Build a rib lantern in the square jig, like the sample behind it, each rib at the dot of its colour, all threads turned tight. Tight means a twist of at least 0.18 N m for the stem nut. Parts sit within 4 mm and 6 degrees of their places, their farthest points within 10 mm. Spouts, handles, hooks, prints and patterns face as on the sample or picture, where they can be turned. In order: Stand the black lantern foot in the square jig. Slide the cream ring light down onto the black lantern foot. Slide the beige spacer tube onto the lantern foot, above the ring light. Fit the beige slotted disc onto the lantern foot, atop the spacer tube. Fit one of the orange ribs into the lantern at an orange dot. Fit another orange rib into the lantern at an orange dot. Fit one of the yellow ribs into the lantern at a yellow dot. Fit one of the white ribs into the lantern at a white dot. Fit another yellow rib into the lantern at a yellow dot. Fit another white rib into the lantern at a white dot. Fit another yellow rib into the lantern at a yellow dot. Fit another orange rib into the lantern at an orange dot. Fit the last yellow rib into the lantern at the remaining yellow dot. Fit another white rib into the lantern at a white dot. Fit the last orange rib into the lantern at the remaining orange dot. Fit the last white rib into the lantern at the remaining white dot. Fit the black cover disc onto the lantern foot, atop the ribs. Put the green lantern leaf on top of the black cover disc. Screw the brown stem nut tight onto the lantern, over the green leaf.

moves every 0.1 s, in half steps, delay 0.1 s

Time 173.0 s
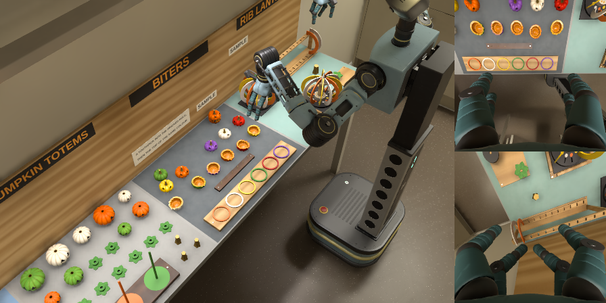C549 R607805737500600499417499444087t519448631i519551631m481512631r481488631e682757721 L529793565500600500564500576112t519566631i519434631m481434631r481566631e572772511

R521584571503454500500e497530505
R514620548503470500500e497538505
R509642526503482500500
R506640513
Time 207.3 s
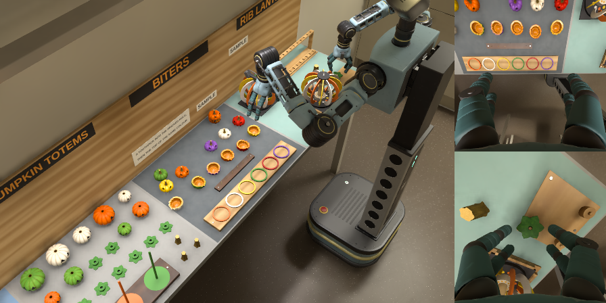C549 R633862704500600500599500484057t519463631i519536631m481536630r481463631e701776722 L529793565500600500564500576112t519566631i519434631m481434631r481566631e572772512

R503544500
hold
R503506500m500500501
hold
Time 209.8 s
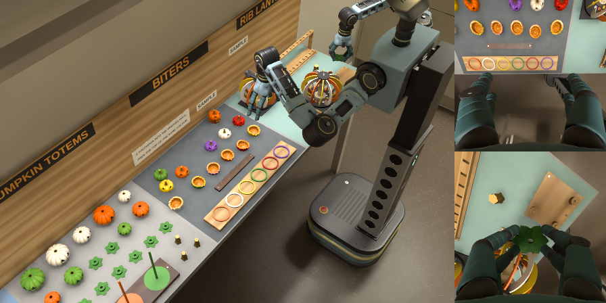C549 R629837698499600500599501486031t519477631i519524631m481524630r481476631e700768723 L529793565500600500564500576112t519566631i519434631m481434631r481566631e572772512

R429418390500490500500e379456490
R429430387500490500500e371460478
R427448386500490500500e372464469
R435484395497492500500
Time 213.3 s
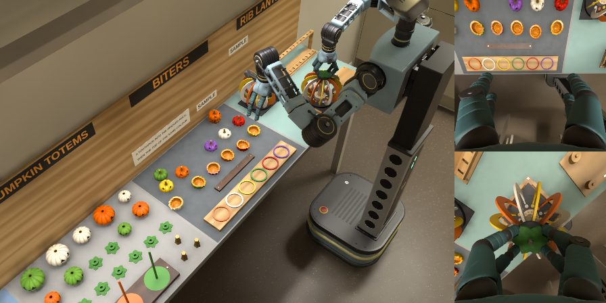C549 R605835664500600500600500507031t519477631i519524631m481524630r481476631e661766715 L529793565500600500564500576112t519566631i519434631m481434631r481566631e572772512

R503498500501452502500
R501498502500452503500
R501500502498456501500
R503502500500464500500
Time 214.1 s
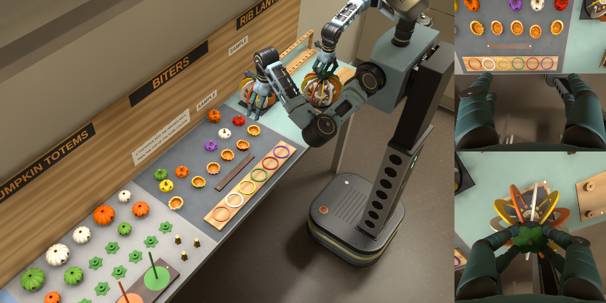C549 R605835664499600500587500549031t519477631i519524631m481524630r481476631e661766715 L529793565500600500564500576112t519566631i519434631m481434631r481566631e572772512

hold
Rt500504499i500493498m500494498r500506498
Rt500501500i500501500m500501500r500501500
Rt500498500i500502500m500502500r500498500
Rt500496500i500504500m500504500r500496500
Rt500491500i500507500m500507500r500492500
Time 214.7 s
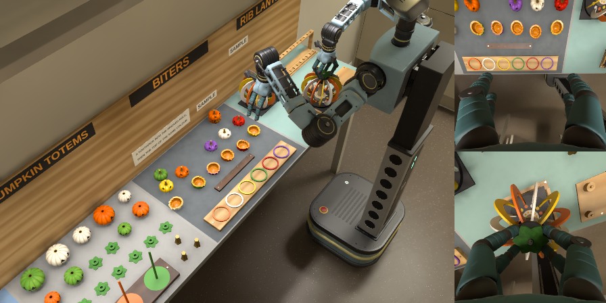C549 R605835664499600500587501549034t519476631i519526631m481526631r481475631e661766716 L529793565500600500564500576112t519566631i519434631m481434631r481566631e572772512

Rt500491500m500508500r500492500
Rt500495500m500505500r500495500
hold
hold
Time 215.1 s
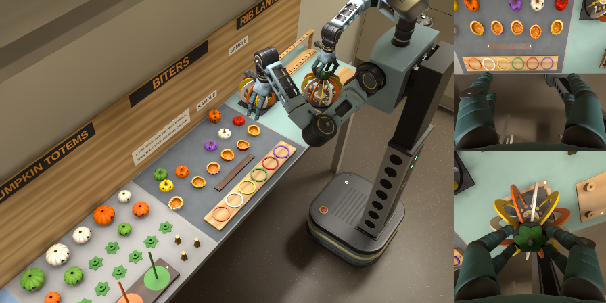C549 R605836665499600500587501549049t519467631i519532631m481533631r481467631e661766716 L529793565500600500564500576112t519566631i519434631m481434631r481566631e572772512

hold
R503490500
R503472500
R503452500
R503438503500502500500
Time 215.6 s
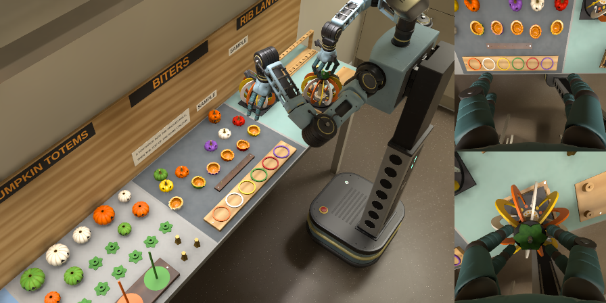C549 R605833665499600500587501549049t519467631i519533631m481533631r481467631e661765716 L529793565500600500564500576112t519566631i519434631m481434631r481566631e572772512

R504438517500508500500
R504446541500516500500e528474508
R505474571500528500500e545484517
R506510600500540500500
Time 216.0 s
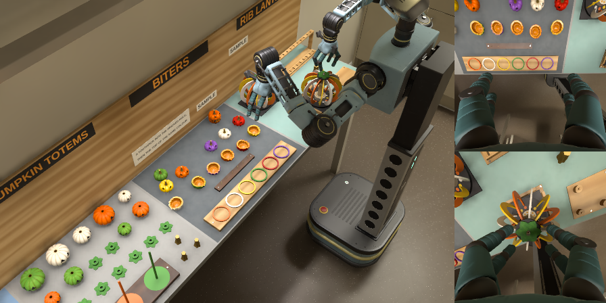C549 R605824668499600500590501544049t519467631i519533631m481533630r481467631e664761716 L529793565500600500564500576112t519566631i519434631m481434631r481566631e572772512

R507544617499548498500
R508568624499550498500
R508582624500548500500
R508590621503548500500
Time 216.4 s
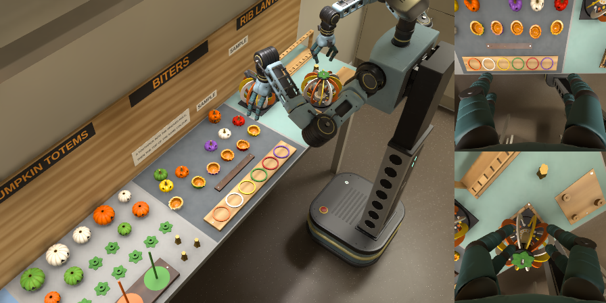C549 R606830687500600499598500519050t519467631i519533631m481533630r481467631e673763720 L529793565500600500564500576112t519566631i519434631m481434631r481566631e572772512

R509596616503546500500
R508602609503544500500e517538504
R508598590501536502500e507536502
R506586563501526502500 Le498496501
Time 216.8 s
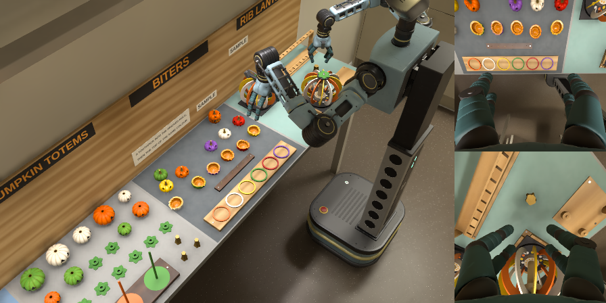C549 R607847706500600499600500492050t519467631i519533631m481533630r481467631e679770722 L529793565500600500564500576112t519566631i519434631m481434631r481566631e572772512

R504562536
hold
R503514503
hold
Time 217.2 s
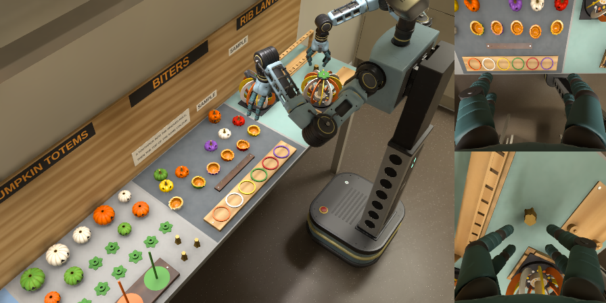C549 R607856713500600499599500484050t519467631i519533631m481533630r481467631e678774722 L529793565500600500564500576112t519566631i519434631m481434631r481566631e572772511

hold
R503500500
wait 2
R503526503t500501500i500497500m500498500r500502500
R503552503t500505499i500492499m500492499r500508499
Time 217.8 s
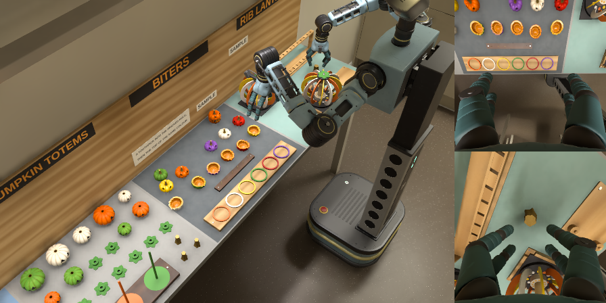C549 R607857713500600500599500484050t519467631i519533631m481533630r481467631e679774722 L529793565500600500564500576112t519566631i519434631m481434631r481566631e572772511

R503570503t500501500i500498500m500498500r500502500
R503566503t500505500i500494499m500494500r500507499
R503544500t500501500i500498500m500499500r500502500
R503522500t500504500i500493499m500493499r500507499
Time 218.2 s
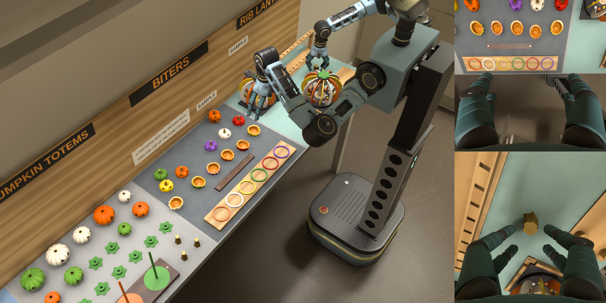C549 R607866713500600500599500484042t519470630i519528631m481529630r481471630e676779721 L529793565500600500564500576112t519566631i519434631m481434631r481566631e572772511

Rt500499501i500502501m500502501r500498501
Rm500502501
hold
hold
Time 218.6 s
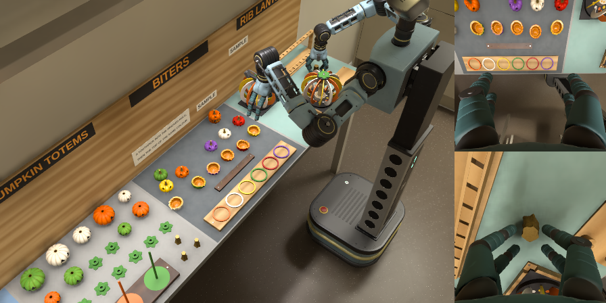C549 R607869713500600500599500484039t519471631i519526631m481527631r481473631e676780721 L529793565500600500564500576112t519566631i519434631m481434631r481566631e572772511

Rt500506500i500494500m500494500r500506500
Rt500513500i500488500m500488500r500512500
Rt500507500i500494500m500494500r500506500
Rt500509497i500487496m500487496r500513496
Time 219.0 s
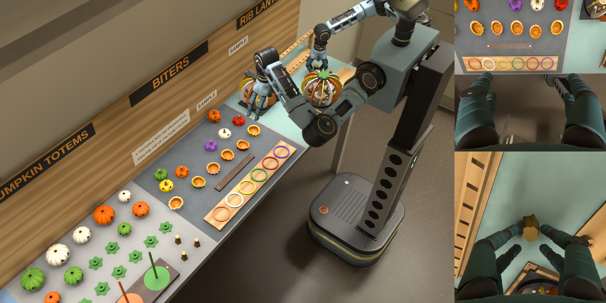C549 R607869713500600500599500484026t519479632i519521631m481521631r481479631e676780721 L529793565500600500564500576112t519566631i519434631m481434631r481566631e572772511

Rt500518492i500473488m500473488r500527488
Rt500525488i500463479m500464480r500536480
R503496500i500464479m500473483r500527483
R503478500i500465481m500480488r500520488
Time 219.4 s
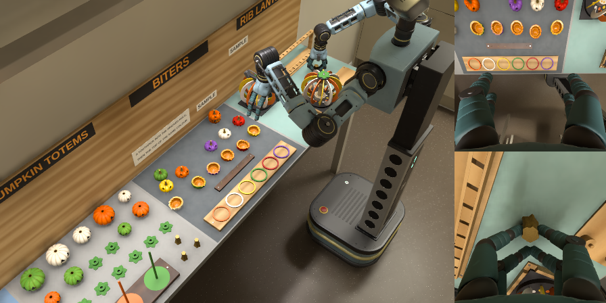C549 R607869713500600500599500484019t519483630i519517630m481505626r481495626e676780721 L529793565500600500564500576112t519566631i519434631m481434631r481566631e572772511

R503452500t500521491i500467483m500482490r500518490
R502416499t500520492i500469484m500484491r500516491
R502384496t500519493i500470485m500485492r500515492
R502362490500498500500t500518493i500472486m500486492r500514492e521442506 Le498500501
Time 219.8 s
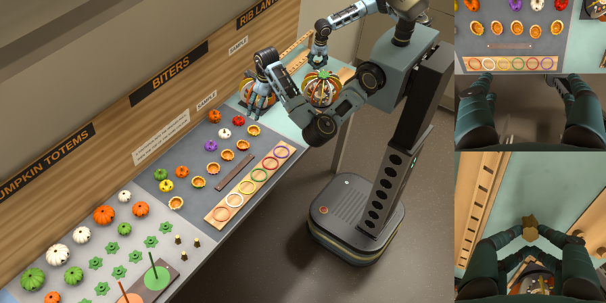C549 R607860713499600500599501484019t519483630i519517631m481505626r481495626e678778721 L529793565500600500564500576112t519566631i519434631m481434631r481566631e572772511

R504352486500494497500t500517493i500473487m500487493r500513493e515438503
R502350472500488497500t500516494i500475488m500489494r500511494e510438499 Le499498498
R504358455499480498500t500515494i500476489m500490495r500510495e506446498
R503380426499470498500t500515495e496452495
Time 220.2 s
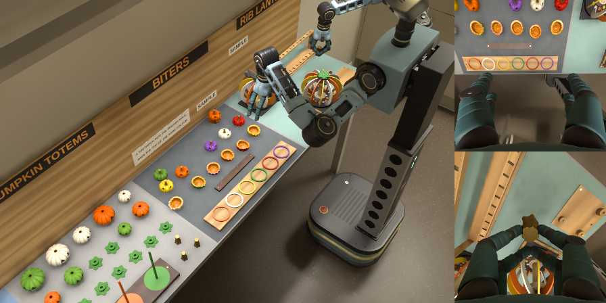C549 R607836710500600501599500488019t519482630i519518631m481506626r481495626e681768722 L529793565500600500564500576112t519566631i519434631m481434631r481566631e572772512

R504406402499458498500t500514495i500477490m500491496r500509496
R504432384499450498500
R505452373499446498500t500514495i500478491m500492496r500508496
R506466367499444498500t500513495i500479491
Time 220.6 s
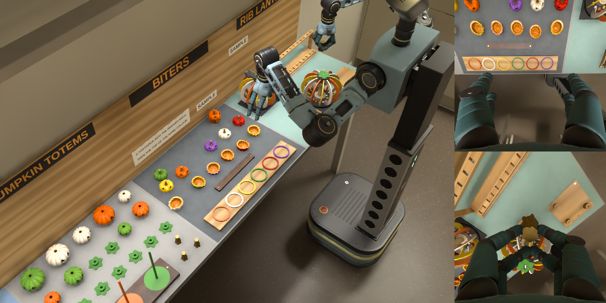C549 R607821695500600501599500511019t519482630i519517631m481506627r481494627e680761721 L529793565500600500564500576112t519566631i519434631m481434631r481566631e572772511

R504474366499444498500i500480492m500493497r500507497e438478479
R504478368499444498500t500512496
R505486376497446500500m500494497r500506497
R506506398497456500500
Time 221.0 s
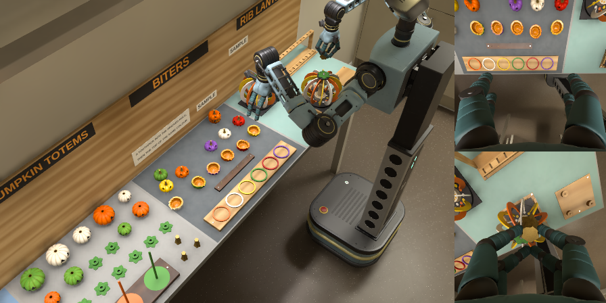C549 R608816673500600501591499542019t519482630i519518631m481506627r481494627e671757718 L529793565500600500564500576112t519566631i519434631m481434631r481566631e572772511

R505528425497468500500i500481492
R505546456497482500500t500511496m500495497r500505497
R503552479498490501500
R504540492498496501500
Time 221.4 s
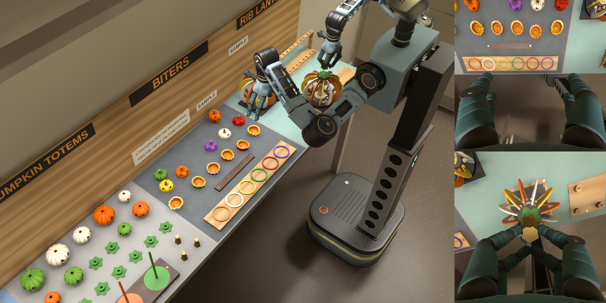C549 R608821661500600500582499557019t519482630i519518631m481506627r481494627e662758715 L529793565500600500564500576112t519566631i519434631m481434631r481566631e572772511

hold
Rt500513496i500479492m500493497r500507497
Ri500479491m500492497
Rr500508497
Rm500493497r500507497
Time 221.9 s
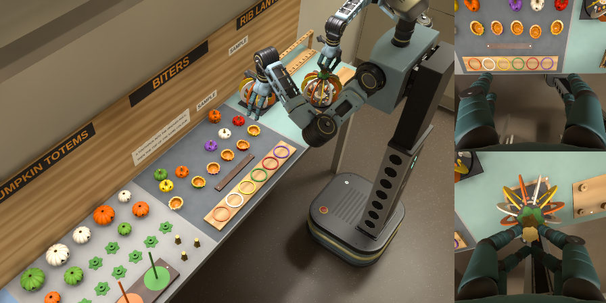C549 R608824660500600500581500558019t519482631i519518631m481506627r481494627e661761715 L529793565500600500564500576112t519566631i519434631m481434631r481566631e572772511

Rt500512496i500481492m500495497r500506497
Rt500510496i500482493m500496498r500504498
Rt500510497i500483494m500497499r500503499
Rt500509497i500484494m500497499
Rr500503499
Rm500498499r500502499
R504500502i500485494
hold
R505502503
R504504502
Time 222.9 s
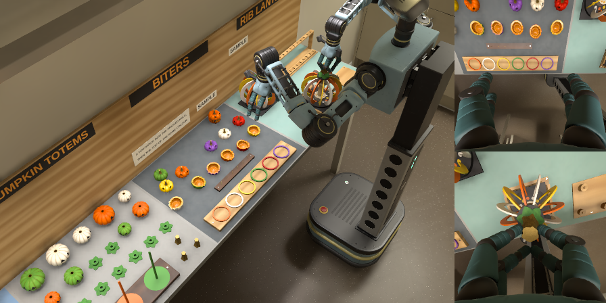C549 R608825660500600500581500558020t519482631i519518631m481507627r481493627e661761715 L529793565500600500564500576112t519566631i519434631m481434631r481566631e572772511

R504508502
R503510500
R503510500e495500497
R503510500e495500497
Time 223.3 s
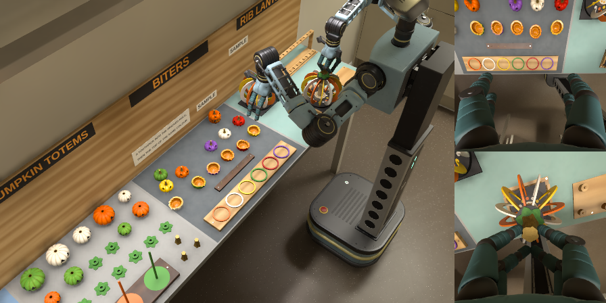C549 R608826660500600500581500558020t519482631i519518631m481507627r481493627e661761715 L529793565500600500564500576112t519566631i519434631m481434631r481566631e572772511

R503510500e495500497
R503512500e496504498
R503510500
R503500500
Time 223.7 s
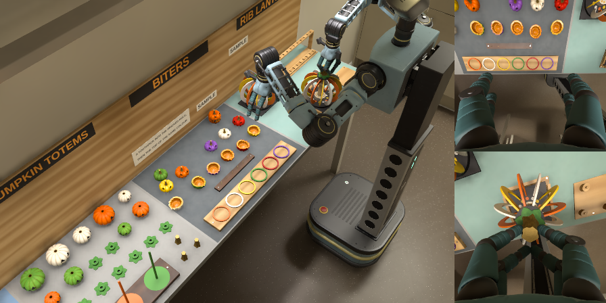C549 R608828660500600500581500558020t519482631i519518631m481507627r481493627e661761715 L529793565500600500564500576112t519566631i519434631m481434631r481566631e572772511

hold
hold
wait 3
R503500500500502500500
R500500500500516500500t500516494i500473488m500487493r500513493
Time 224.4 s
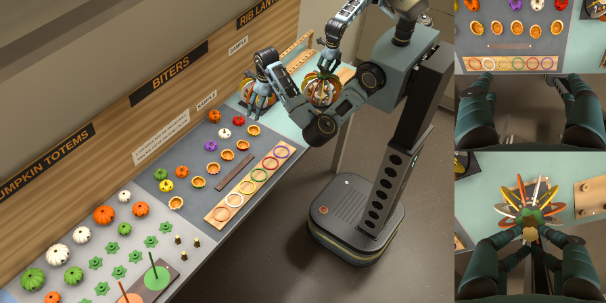C549 R608828660500600500581500558020t519482631i519518631m481507627r481493627e661761715 L529793565500600500564500576112t519566631i519434631m481434631r481566631e572771511

R499500498500536500500t500526487i500461476m500475482r500525482
R492500496500576500500t500528485i500459472m500472479r500528479
R485500494500612500500t500529484i500458471m500472479r500528479e484494490
R480500498500636500500t500529485e483492489
